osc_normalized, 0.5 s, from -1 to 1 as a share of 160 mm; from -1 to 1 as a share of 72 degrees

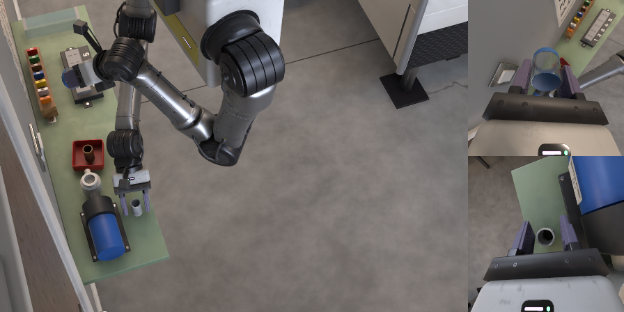R 275 84 39, 21 66 -72, 95 -30 0, 46. L 294 -91 414, 44 -57 -69, -90 -24 -37, 49. Base. Camera 546 993 1803, -28 -44 -85, -87 50 2

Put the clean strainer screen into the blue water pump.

[0.000, 0.000, 0.000, 0.000, 0.000, 0.000, 0.57, 0.000, 0.000, 0.000, 0.000, 0.000, 0.000, 0.13, 0.000, 0.000, 0.000]
